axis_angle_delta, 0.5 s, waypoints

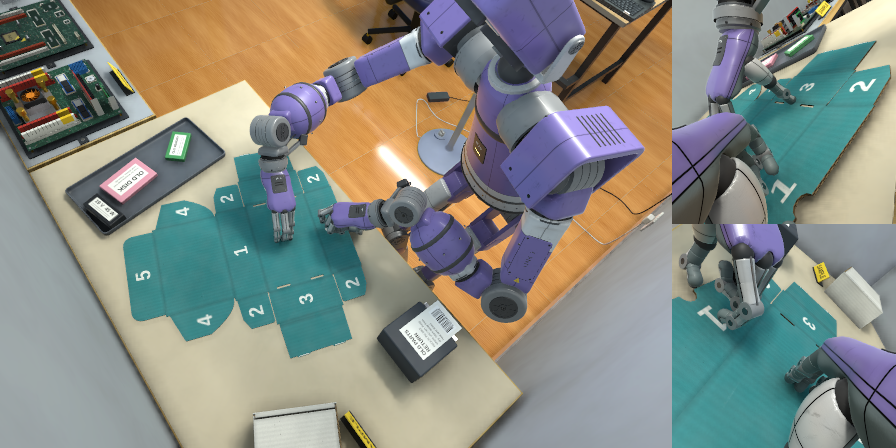R 510 -56 14, 11 3 -99, 4 100 3, 96, tips 14 -12 123, 21 106 124, 6 104 125, -13 107 122. L 384 14 10, 15 -9 -99, -86 48 -17, 29, tips 15 -17 107, 16 -77 107, 6 -44 74, -10 -40 66. Base. Camera 667 467 960, -26 -42 -87, -93 35 10

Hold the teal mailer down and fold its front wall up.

right position: -0.3 -0.1 -1.9; rotation: -0.18 0.98 0.06 1.2; gripper: 8.7; thumb: 0.4 1.5 0.4; index: 0.0 0.0 0.0; middle: 0.0 -0.3 0.2; ring: 0.0 0.0 0.0
left position: 1.5 0.0 2.1; rotation: -0.11 -0.98 -0.15 0.7; gripper: 1.4; thumb: -0.4 -0.4 -0.5; index: 0.0 0.0 0.0; middle: 0.0 0.1 0.1; ring: -0.1 0.0 0.0
base: 0.0 0.0 0.0
